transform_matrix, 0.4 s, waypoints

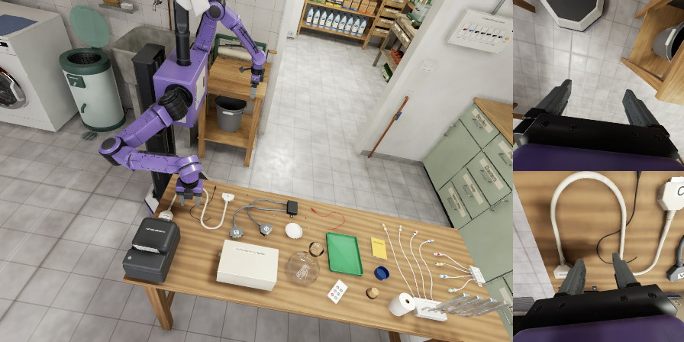R 219 -563 905, 0 0 -100, 99 11 0, 50. L 391 274 965, 0 0 -100, 0 100 0, 94. Base. Camera 401 -1176 1790, 6 69 -72, 98 8 16
right matrix: -0.108 0.994 0.000 0.219 0.994 0.108 0.001 -0.563 0.001 0.000 -1.000 0.905; gripper: 0.050
left matrix: -1.000 0.000 0.000 0.391 0.000 1.000 0.000 0.274 0.000 0.000 -1.000 0.965; gripper: 0.094
base: 0.000 0.000 0.000

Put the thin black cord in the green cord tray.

right matrix: -0.117 0.993 0.000 0.218 0.993 0.117 0.001 -0.564 0.001 0.000 -1.000 0.882; gripper: 0.019
base: 0.000 0.000 0.001
